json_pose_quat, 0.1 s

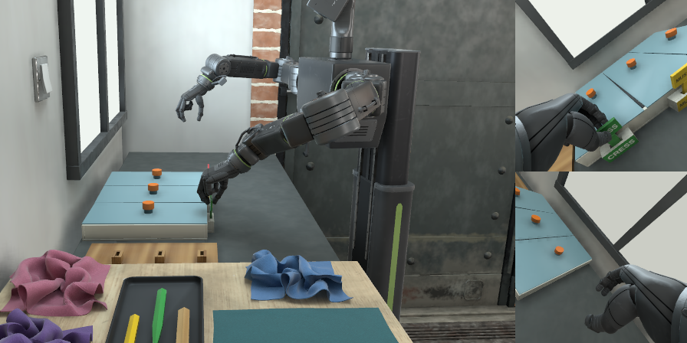R 410 -399 203, 0 1 -100, 99 10 0, 39, tips 13 13 104, 20 65 105, 6 66 105, -9 34 55, -18 33 50. L 438 128 76, 9 -16 -98, -98 17 -12, 5, tips 13 -31 104, 20 -49 105, 6 -48 105, -8 -36 47, -18 -35 43. Base. Camera 694 1467 501, -26 -93 -25, -96 26 3
{"right": {"position": [0.410, -0.399, 0.203], "rotation": [0.001, -0.670, -0.742, -0.003], "gripper": 0.039, "thumb": [0.013, 0.013, 0.104], "index": [0.020, 0.065, 0.105], "middle": [0.006, 0.066, 0.105], "ring": [-0.009, 0.034, 0.055], "little": [-0.018, 0.033, 0.050]}, "left": {"position": [0.438, 0.128, 0.076], "rotation": [0.016, 0.636, -0.766, 0.091], "gripper": 0.005, "thumb": [0.013, -0.031, 0.104], "index": [0.020, -0.049, 0.105], "middle": [0.006, -0.048, 0.105], "ring": [-0.008, -0.036, 0.047], "little": [-0.018, -0.035, 0.043]}, "base": [0.000, 0.000, 0.000]}

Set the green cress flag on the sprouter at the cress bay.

{"right": {"gripper": 0.040, "little": [-0.018, 0.033, 0.049]}, "left": {"position": [0.438, 0.128, 0.078], "gripper": 0.023, "thumb": [0.013, -0.019, 0.104], "index": [0.020, -0.060, 0.105], "middle": [0.006, -0.060, 0.105], "ring": [-0.008, -0.034, 0.050], "little": [-0.018, -0.034, 0.044]}}
